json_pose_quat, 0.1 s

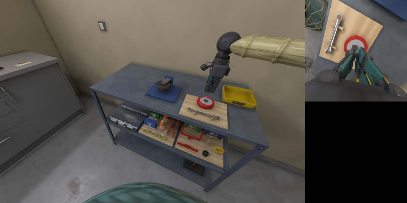R 722 -128 124, 0 0 -100, 100 0 0, 7. Camera 132 24 466, 73 23 -64, 30 -96 0
{"arm": {"position": [0.722, -0.128, 0.124], "rotation": [0.003, -0.705, -0.709, 0.000], "gripper": 0.007}}

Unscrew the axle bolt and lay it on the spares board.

{"arm": {"position": [0.722, -0.131, 0.119], "rotation": [0.000, -0.724, -0.690, 0.001], "gripper": 0.000}}
